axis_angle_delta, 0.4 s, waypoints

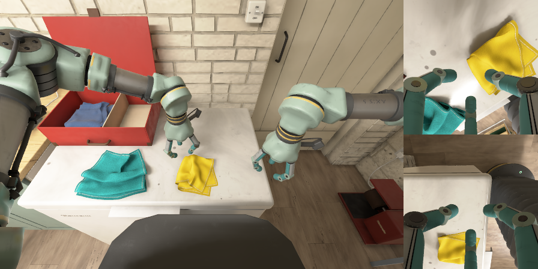R 381 -208 138, -1 0 -100, -86 51 1, 43, tips 0 -29 147, 25 15 147, -25 15 147. L 484 72 96, 0 0 -100, -23 -97 0, 47, tips 0 32 147, 27 -16 146, -27 -16 147. Base. Head 0 48. Camera 105 -1 600, 67 0 -75, 0 -100 0

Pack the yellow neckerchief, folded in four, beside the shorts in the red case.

right position: 0.0 0.0 0.0; gripper: 4.2; thumb: 0.0 0.0 0.0; index: 0.0 0.0 0.0; middle: 0.0 0.0 0.0
left position: -1.3 -2.1 -5.2; rotation: -0.01 0.00 -1.00 28.9; gripper: 4.7; thumb: 0.0 0.0 0.0; index: 0.0 0.0 0.0; middle: 0.0 0.0 0.0
base: 0.0 0.0 0.0
